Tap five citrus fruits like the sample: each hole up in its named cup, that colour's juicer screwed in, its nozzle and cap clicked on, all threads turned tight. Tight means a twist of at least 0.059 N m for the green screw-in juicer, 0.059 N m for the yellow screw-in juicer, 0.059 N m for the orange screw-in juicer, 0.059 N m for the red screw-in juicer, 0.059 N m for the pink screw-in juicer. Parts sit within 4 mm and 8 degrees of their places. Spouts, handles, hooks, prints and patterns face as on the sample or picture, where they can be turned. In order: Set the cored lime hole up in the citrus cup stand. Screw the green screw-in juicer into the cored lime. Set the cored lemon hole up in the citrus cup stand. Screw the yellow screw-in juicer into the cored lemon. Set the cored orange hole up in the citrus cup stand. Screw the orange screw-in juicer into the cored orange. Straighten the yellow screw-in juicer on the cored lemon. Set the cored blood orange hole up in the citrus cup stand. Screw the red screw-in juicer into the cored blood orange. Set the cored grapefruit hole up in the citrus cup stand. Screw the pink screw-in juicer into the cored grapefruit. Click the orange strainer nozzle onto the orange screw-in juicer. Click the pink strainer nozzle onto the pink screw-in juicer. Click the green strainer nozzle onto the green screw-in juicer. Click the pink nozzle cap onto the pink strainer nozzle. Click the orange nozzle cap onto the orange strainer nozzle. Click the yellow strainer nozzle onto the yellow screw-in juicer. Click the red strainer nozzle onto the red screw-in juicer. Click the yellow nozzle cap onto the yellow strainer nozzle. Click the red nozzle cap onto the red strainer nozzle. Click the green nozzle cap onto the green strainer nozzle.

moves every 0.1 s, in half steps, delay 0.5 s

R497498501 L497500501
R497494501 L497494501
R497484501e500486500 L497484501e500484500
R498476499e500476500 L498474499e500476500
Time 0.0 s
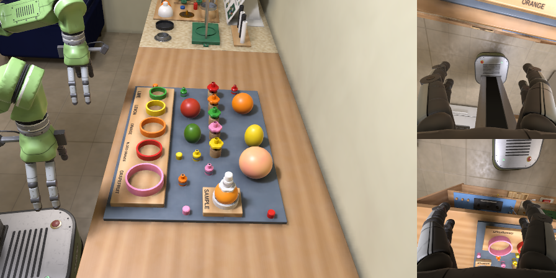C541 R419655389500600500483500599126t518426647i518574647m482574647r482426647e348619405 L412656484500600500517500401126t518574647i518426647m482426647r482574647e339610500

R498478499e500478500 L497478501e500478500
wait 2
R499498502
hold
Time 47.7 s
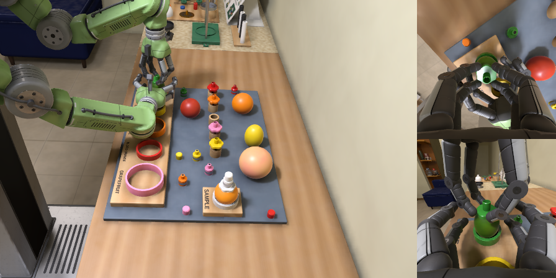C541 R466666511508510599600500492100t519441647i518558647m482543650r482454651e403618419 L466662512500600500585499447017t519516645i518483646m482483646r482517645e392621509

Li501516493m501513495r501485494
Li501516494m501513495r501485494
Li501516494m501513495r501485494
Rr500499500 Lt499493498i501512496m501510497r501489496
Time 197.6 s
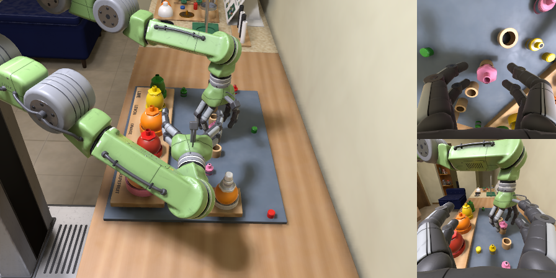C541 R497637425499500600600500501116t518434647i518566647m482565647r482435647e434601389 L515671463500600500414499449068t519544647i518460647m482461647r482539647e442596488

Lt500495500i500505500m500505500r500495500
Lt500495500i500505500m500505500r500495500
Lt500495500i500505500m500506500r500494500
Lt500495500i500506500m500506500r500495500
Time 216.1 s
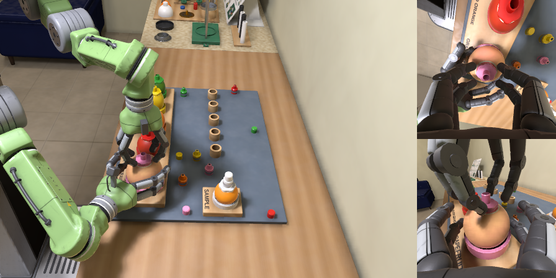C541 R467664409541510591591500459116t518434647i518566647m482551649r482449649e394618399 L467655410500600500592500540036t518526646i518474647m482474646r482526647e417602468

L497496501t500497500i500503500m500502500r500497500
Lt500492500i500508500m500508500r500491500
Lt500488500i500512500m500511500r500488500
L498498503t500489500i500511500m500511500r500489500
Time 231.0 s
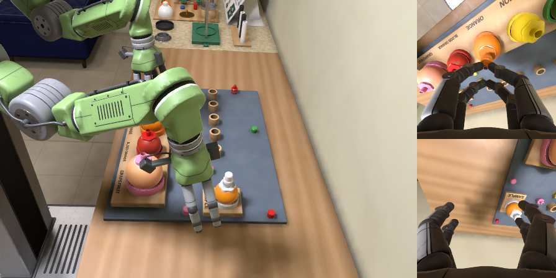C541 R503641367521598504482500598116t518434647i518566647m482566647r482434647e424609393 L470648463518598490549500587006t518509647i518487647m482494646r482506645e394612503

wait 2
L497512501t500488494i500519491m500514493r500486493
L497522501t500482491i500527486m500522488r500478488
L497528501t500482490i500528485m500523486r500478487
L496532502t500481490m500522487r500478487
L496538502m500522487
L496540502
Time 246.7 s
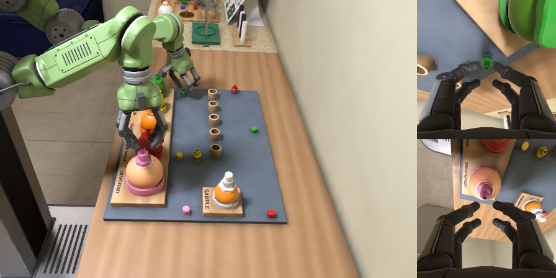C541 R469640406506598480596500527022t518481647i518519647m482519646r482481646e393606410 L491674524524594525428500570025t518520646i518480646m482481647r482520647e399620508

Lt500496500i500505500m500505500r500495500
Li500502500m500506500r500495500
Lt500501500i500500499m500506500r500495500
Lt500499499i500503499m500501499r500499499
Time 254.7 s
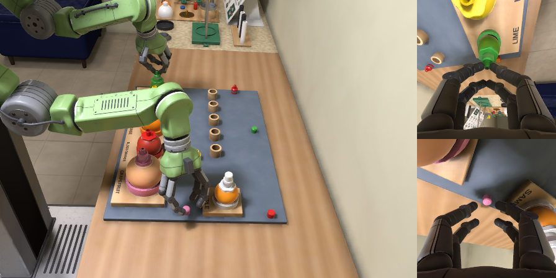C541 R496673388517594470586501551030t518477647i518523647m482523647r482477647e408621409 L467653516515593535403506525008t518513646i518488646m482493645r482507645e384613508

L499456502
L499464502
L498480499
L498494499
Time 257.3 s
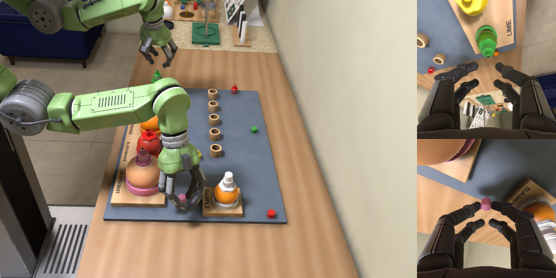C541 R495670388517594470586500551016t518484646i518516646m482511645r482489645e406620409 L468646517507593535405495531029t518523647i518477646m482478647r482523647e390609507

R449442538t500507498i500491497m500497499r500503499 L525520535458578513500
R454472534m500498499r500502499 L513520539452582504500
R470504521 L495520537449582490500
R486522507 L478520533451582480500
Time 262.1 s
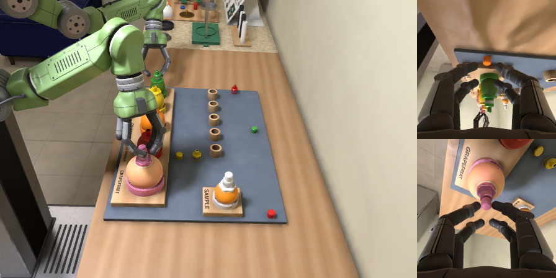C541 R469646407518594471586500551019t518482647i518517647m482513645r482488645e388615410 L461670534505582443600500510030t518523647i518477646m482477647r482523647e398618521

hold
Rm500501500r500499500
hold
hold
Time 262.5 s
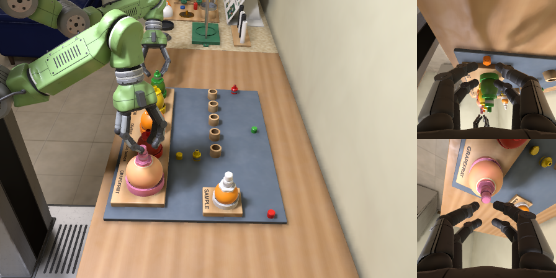C541 R469642407518594471586500551024t518480647i518520647m482518646r482483646e388613410 L461670534505582443600500510030t518523647i518477646m482477647r482523647e398618521

R498500496
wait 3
R497498501t500506500i500495500m500496500r500505500
R497496501
Rt500506500i500495500m500496500r500505500
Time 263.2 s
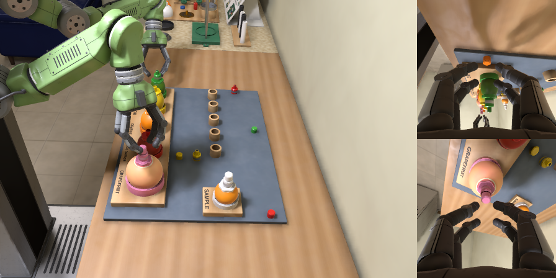C541 R469642407518594471586500551024t518480647i518520647m482520646r482480647e388613410 L461670534505582443600500510030t518523647i518477646m482477647r482523647e398618521

Rt500506500i500495500m500496500r500505500
R498502499t500506500i500495500m500496500r500505500
R498504499t500506500i500495500m500496500r500505500
Rt500506500i500495500m500496500r500505500
Ri500495500m500496500r500505500
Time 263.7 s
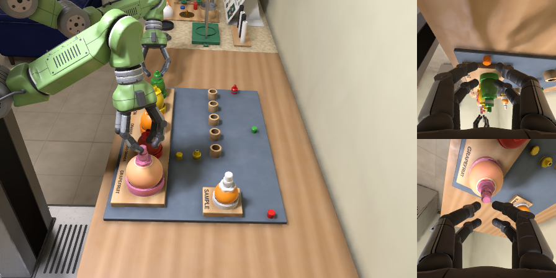C541 R469642407518594471586500551016t518484647i518517647m482517646r482483647e388612410 L461670534505582443600500510030t518523647i518477646m482477647r482523647e398618521

R497500498i500495500m500496500r500505500
Ri500495500m500495501r500505500
Rm500495500
R498502499t500502499i500497498m500499499r500502499
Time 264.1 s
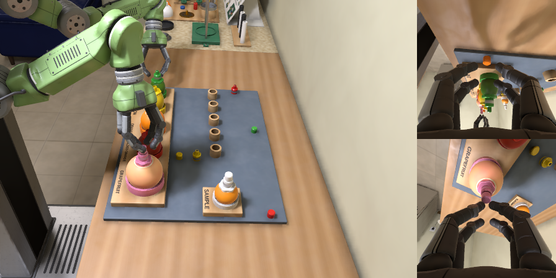C541 R469642407518594471586500551004t518491647i518511647m482513646r482489647e388613410 L461670534505582443600500510030t518523647i518477646m482477647r482523647e398618521

R498516499t500505498i500493497m500496498r500505498
R497528498m500496498
R493540496t500509496i500489496m500491496r500510496
R494550494
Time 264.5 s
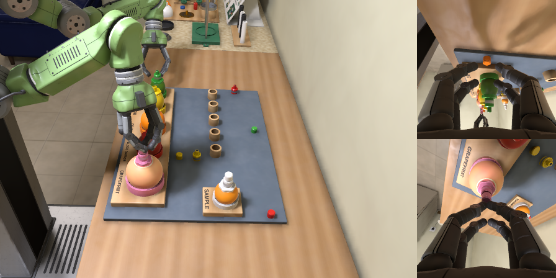C541 R469642407518594471586500551000t518494647i518508648m482509647r482494647e388613410 L461670534505582443600500510030t518523647i518477646m482477647r482523647e398618521

R494550494
R496548495
R498536496
R499524497
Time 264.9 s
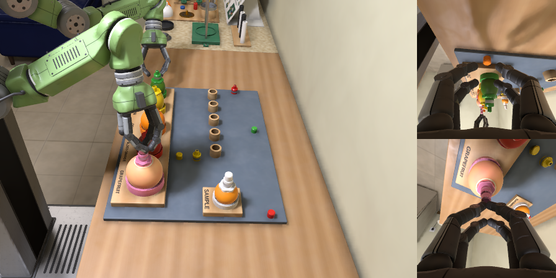C541 R469643407518594471586499551000t518494647i518507647m482508647r482495647e388613410 L461670534505582443600500510030t518523647i518477646m482477647r482523647e398618521

R501514498
R500506500
R498504499
hold
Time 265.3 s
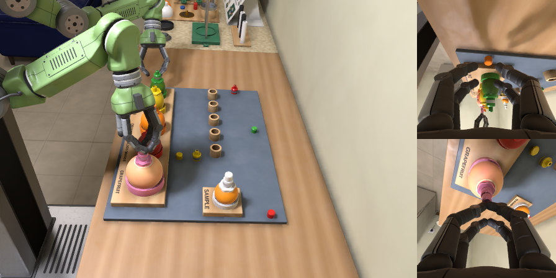C541 R469643406520594472586497551000t517495646i518507645m482508646r482496647e387614410 L460670534506582443600500510030t518523647i518477646m482477647r482523647e398618521

hold
hold
hold
Rt501507497i500493497m500494497r500506497 L502510487
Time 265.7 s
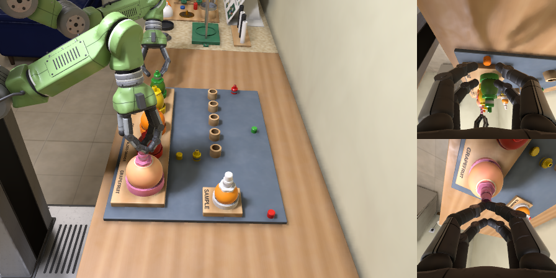C541 R469643407518594472586499551000t517494647i518505646m482508646r482496647e388613410 L461670534505582443600500510030t518523647i518477646m482477647r482523647e398619521

R498504499t501498499i500502499m500502499r500497499 L502520475
Rt501488499i500513500m500511500r500486500 L501526469
R499500497t500485499i500517500m500514500r500483500 L501524472
R498480499i500518502m500512501 L501524477
R498464499t500494500i500516502 L501520484
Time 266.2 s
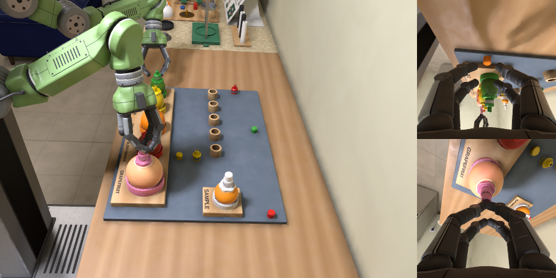C541 R469643407518594471586499551000t518494647i518505646m482508646r482496647e388613410 L461670534505582443600500510030t518523647i518477646m482477647r482523647e398618521

R497458501i500506501 L498512492
R496464499i500500501
R497478498i500497500
R498492499
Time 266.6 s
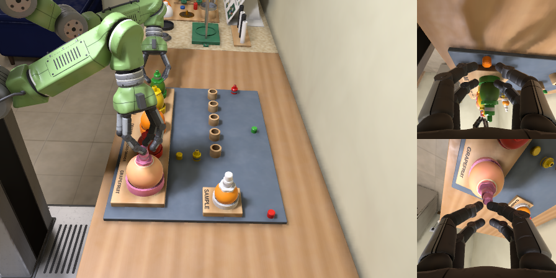C541 R469643407518594471586500551005t519487646i518508644m482513646r482489646e388613410 L462674530505582443600500510030t518523647i518477646m482477647r482523647e397622519

hold
hold
hold
hold
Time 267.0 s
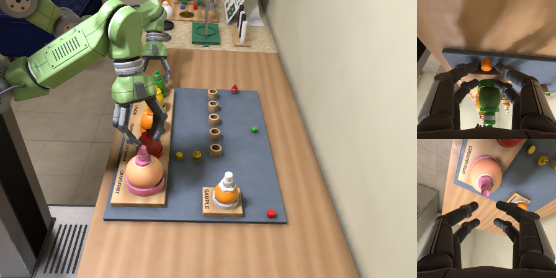C541 R469636407518594471586500551031t519478646i518525647m482522647r482478647e389609411 L462678527505582443600500510030t518523647i518477646m482477647r482523647e396623518

Lt500494500i500505500m500506500r500494500
Li500511500r500490500
Lt500494500i500510500r500495500
Lt500494500i500505500m500506500r500494500
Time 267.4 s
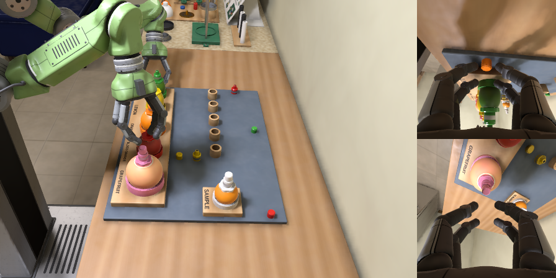C541 R469635407518594471586500551028t519478646i518522647m482522647r482478647e390608411 L462678527505582443600500510030t518523647i518477646m482477647r482523647e396623518

Lt500498499i500501499m500503499r500497499
Lt500495497i500506497m500507497r500493497
Lt500494497i500510496m500508496r500491496
hold
Lt500494498i500510496m500505498
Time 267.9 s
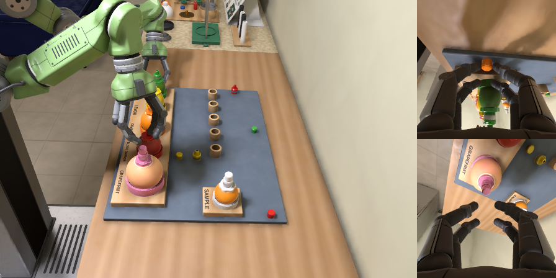C541 R469635407518594471586500551028t519478646i518522647m482522647r482478647e389608411 L462678527505582443600500510019t518518647i518483647m482482647r482517647e396623518

Li500510497m500502500
hold
hold
L501480503
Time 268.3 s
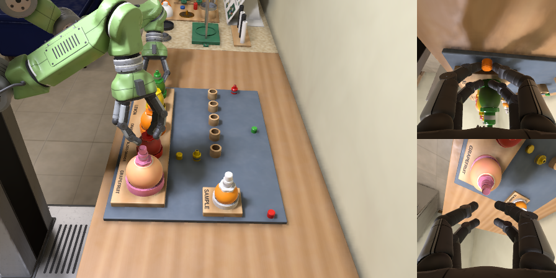C541 R469635407518594471586500551028t519478646i518522647m482522647r482478647e389608411 L462678527505582443600500510014t518515646i518485646m482489644r482510644e396623518

L503458507
L507436507501502498500
L513420506500506500500
L518404505500510500500
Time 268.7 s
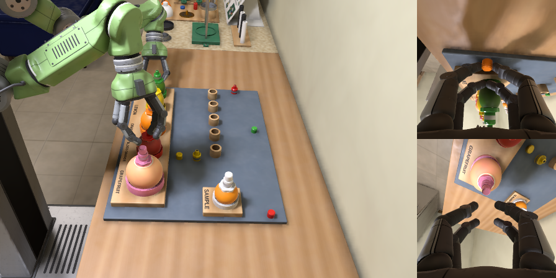C541 R469635407518594471586500551028t519478646i518522647m482522647r482478647e389608411 L462678527505582443600500510014t518515646i518485646m482492644r482507643e396623518

L522398500500514500500
L524400482500516500500
L521408461500516500500
L513434429498516499500
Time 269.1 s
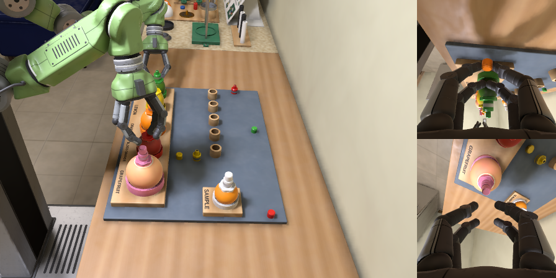C541 R469635407518594471586500551028t519478646i518522647m482522647r482478647e389608411 L463670528506582443600500509014t518515646i518486646m482492644r482507643e397620519

L505462405498516499500
L500482395499516502500
R497498498 L495492394499514502500
L493498397498512499500
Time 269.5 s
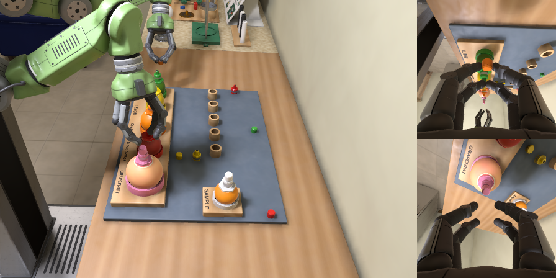C541 R469635407518594471586500551028t519478646i518522647m482522647r482478647e390608411 L468650528501582443600500501014t518515646i518486646m482492644r482507643e403605521

L494500400498510499500
L491500404498508499500
L489502407498508499500
L488502409498506499500
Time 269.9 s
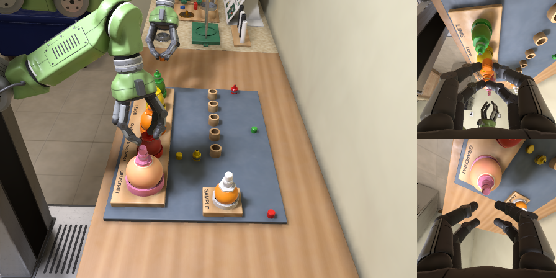C541 R469635407518594471586500551028t519478646i518522647m482522647r482478647e389608411 L470641510494582444599500489014t518515646i518486646m482492644r482507643e403599516

L490502410497504501500
L490502417497504501500
L491502427498504499500
L491502444
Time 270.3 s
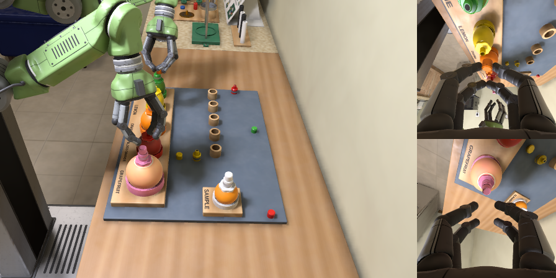C541 R469635406518594471586500551028t519478646i518522647m482522647r482478647e389608411 L468641489490582444598500481014t518515646i518486646m482492644r482507643e400602511

L494500462500502500500
L496500481
hold
L497500501498500499500
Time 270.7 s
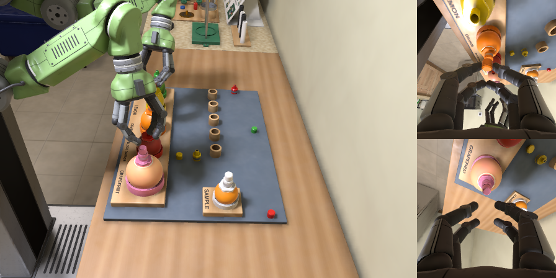C541 R469635406518594471586500551028t519478646i518522647m482522647r482478647e389608411 L467641471487582444597500477014t518515646i518486646m482492644r482507643e399606508

hold
hold
hold
hold
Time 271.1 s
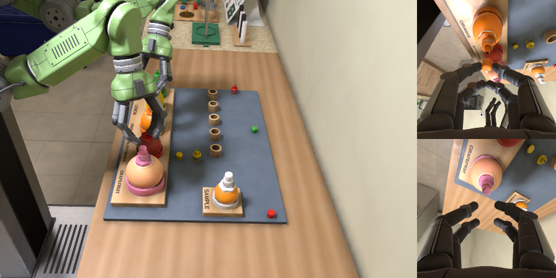C541 R469635406518594471586500551028t519478646i518522647m482522647r482478647e389608411 L466642462486582445597500476014t518515646i518486646m482492644r482507643e400607506

L499510504
L500522507
L498526506
L498520503
L497518501
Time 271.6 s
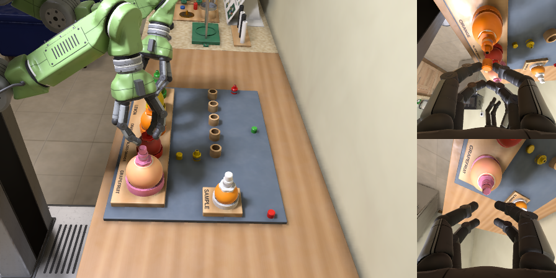C541 R469635406518594471586500551028t519478646i518522647m482522647r482478647e389608411 L466642462487582444597499476014t518515646i518486646m482492644r482507643e399607506

L497516501
hold
hold
L498502499
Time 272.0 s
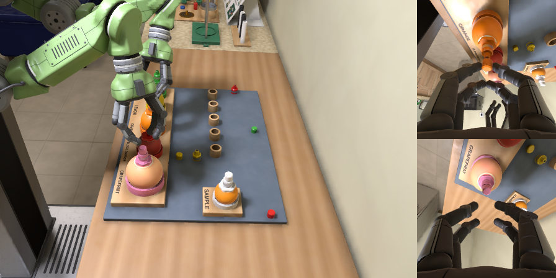C541 R469635406518594471586500551028t519478646i518522647m482522647r482478647e389608411 L466645463486582444597500476014t518515646i518486646m482492644r482507643e399609506

hold
hold
hold
hold
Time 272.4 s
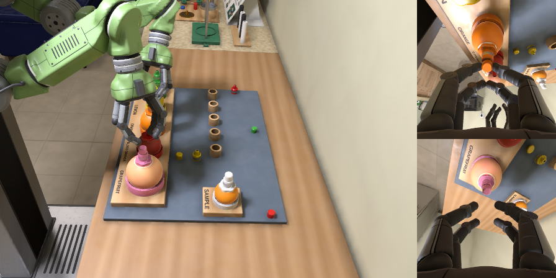C541 R469635406518594471586500551028t519478646i518522647m482522647r482478647e389608411 L466648463487582444597499476013t518515646i518486646m482492644r482507643e399610506

L497488501
L497474501
L498466499
L498470499
L497482501
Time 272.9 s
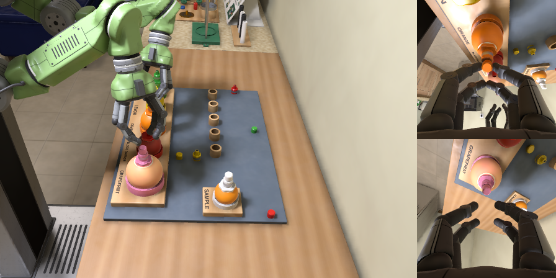C541 R469635406518594471586500551028t519478646i518522647m482522647r482478647e389608411 L466649463487582444597499476013t518515646i518486646m482492644r482507643e399610506

L497492501
hold
hold
hold
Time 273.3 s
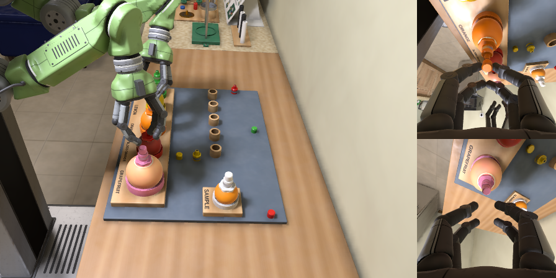C541 R469635406518594471586500551028t519478646i518522647m482522647r482478647e389608411 L466645463487582444597499476013t518515646i518486646m482492644r482507643e399608506

hold
Lt500495499i500510496
hold
hold
L498500496513500499500
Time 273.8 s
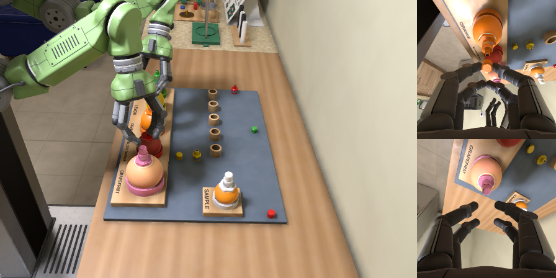C541 R469635406518594471586500551028t519478646i518522647m482522647r482478647e389608411 L466642463487582444597499476013t518515646i518486646m482492644r482507643e399607506

L497502493527500496500
L497504493534500496500
L497504493535500494500
L497504491537500495500
L497504491537500495500
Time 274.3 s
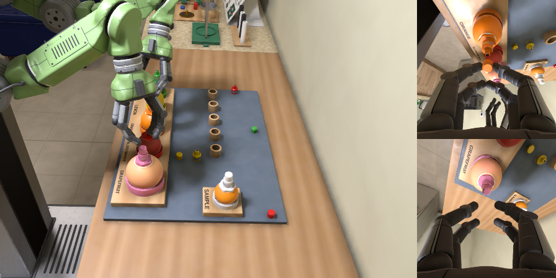C541 R469635406518594471586500551028t519478646i518522647m482522647r482478647e389608411 L466642463487582444597499476013t518516647i518487646m482492644r482507643e399607506

L497504493532500495500
L499504494525500495500
L498500496515500495500
Lt500493497i500508496
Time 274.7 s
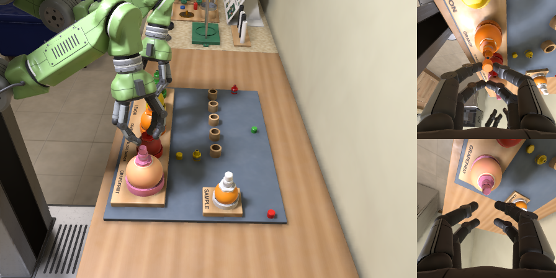C541 R469635406518594471586500551028t519478646i518522647m482522647r482478647e389608411 L466644462489592463597502476013t518516647i518487646m482492644r482507643e400606504

L497498501
hold
hold
hold
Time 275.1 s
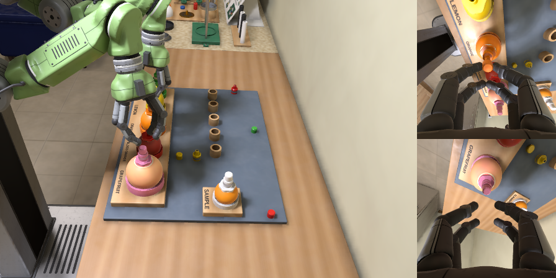C541 R469635406518594471586500551028t519478646i518522647m482522647r482478647e389608411 L466645461491598483597504476013t518516647i518487646m482492644r482507643e402604500

hold
L496510499502500494500
L493522500502500487500
L493526500500500488500
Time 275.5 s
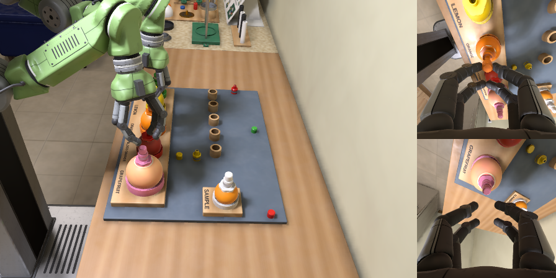C541 R469635406518594471586500551028t519478646i518522647m482522647r482478647e389608411 L465645461493599488597504476013t518515646i518486645m482492644r482507643e402604499

L497522501
L499518502501500498500
L499516502
L498510499
hold
